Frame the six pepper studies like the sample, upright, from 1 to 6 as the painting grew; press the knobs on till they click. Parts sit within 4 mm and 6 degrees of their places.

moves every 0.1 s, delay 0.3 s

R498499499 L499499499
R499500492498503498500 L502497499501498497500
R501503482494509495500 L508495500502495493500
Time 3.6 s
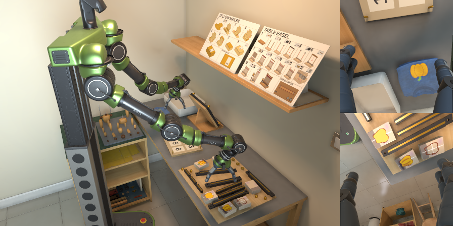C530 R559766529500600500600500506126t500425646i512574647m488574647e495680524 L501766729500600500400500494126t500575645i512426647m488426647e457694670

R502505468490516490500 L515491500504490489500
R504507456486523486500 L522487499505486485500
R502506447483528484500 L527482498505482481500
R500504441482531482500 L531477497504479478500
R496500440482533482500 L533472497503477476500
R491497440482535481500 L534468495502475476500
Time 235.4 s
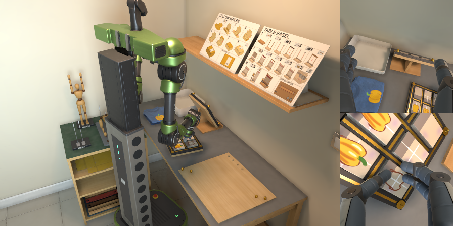C530 R527796661500586551547455576017t500482645i512516646m488517646e487728574 L486689758574555539552489416126t500575645i512426647m488426647e430727697

R560501430500506488500
R558501428499505488500
R556501426498504487500
R555502424496501487500
R553502423493498487500
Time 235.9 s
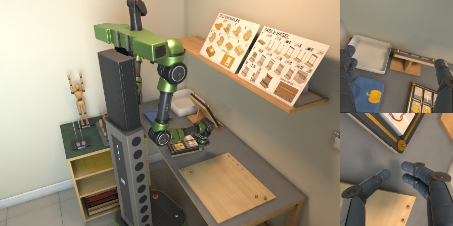C530 R553796636514582555545445570018t500482646i512516646m488517647e476727580 L486689758574555539553489416126t500575645i512426647m488426647e430727697

R550502421490494487500
R549501420488490487500
R547501419486486488500
R547501418483481490500
R546502418480476492500
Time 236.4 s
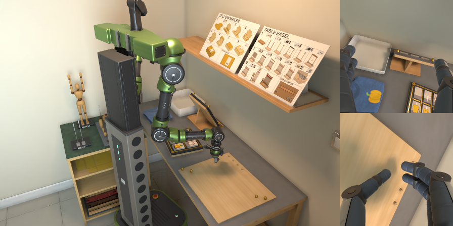C530 R572797611526581552536441573018t500482646i512516646m488517647e479728589 L486689758574555539553489416126t500575645i512426647m488426647e430727697

R546502419477472494500
R545502421475468496500
R544502425473466499500
R542502430473465502500
R540502435473465504500
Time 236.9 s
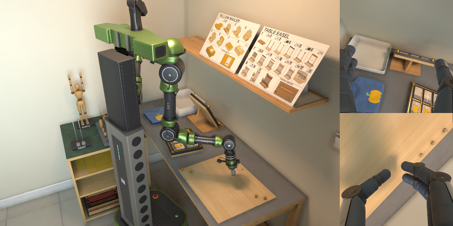C530 R593798578524588540503458591018t500482646i512516646m488517647e498730590 L486689758574555539553489416126t500575645i512426647m488426647e430727697

R536502442475467506500
R532503450478470507500
R526504460481475507500
R520505470485480506500
R513504480490486504500
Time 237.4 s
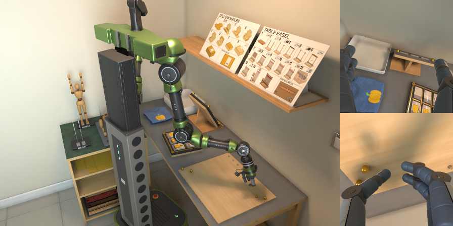C530 R608799552508598516461489591018t500482646i512516646m488517647e517728584 L486689757574555539553489416126t500575645i512426647m488426647e430727697

R507502488
hold
R500500498
hold
hold
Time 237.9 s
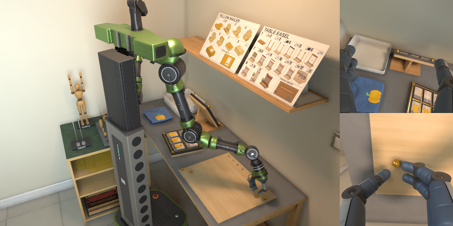C530 R615801542500600501442499581018t500482646i512516646m488517647e524726582 L486689757574555539553489416126t500575645i512426647m488426647e430727697

hold
hold
hold
R499499501
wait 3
R499509500t500501500
R499519500
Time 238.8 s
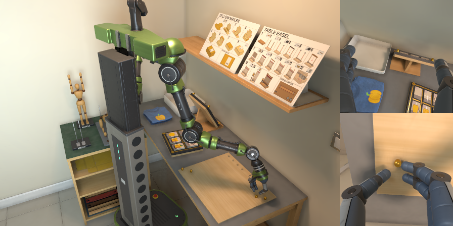C530 R615801542500600500441500581018t500482646i512516646m488517647e524726582 L486689757574555539553489416126t500575645i512426647m488426647e430727697

R499525500
R499525500
R499520500
R499515500
R498509500
hold
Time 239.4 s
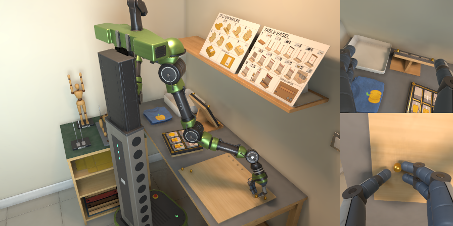C530 R615808542500600500441500581017t500483646i512516646m488517647e527725581 L486689757574555539553489416126t500575645i512426647m488426647e430727697

R499501500499500500500
Rt500505500i500496501m500495500
Rm500494500
Rt500505500i500495500m500494500
Rt500506500i500494500m500494500
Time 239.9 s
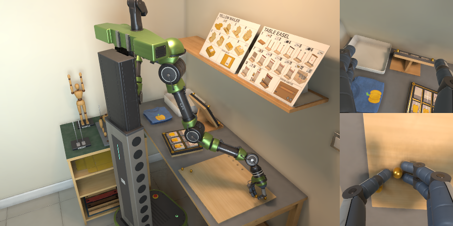C530 R615811542500600500441500581017t500483646i512516646m488517647e528725581 L486689757574555539553489416126t500575645i512426647m488426647e430727697

Rt500501499i500494499m500499499
Rt500500499i500497499m500499499
Rt500505498i500497498m500495498
Rt500509497i500496498m500493498
hold
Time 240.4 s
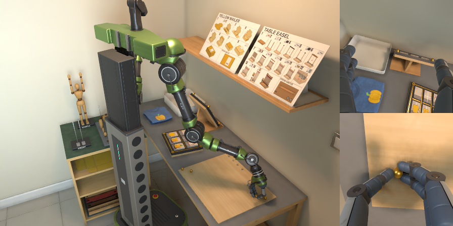C530 R615811542500600499441500581007t500487646i512511647m488513647e528725581 L486689757574555539553489416126t500575645i512426647m488426647e430727697

hold
R499495499i500495498
R499490500m500493497
R496484506500499500500
R491480514500498500500
